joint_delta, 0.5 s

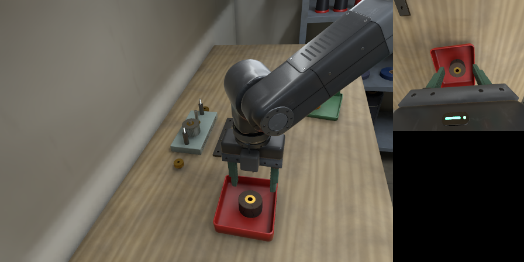R joints -32 42 79 0 59 -60, 548 233 72, 0 0 -100, -100 -4 0, 68. Torso joints 415. Base. Camera 461 625 526, 36 -71 -61, -93 -35 -14

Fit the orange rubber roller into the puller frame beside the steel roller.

R605422613500467396500 B500500500
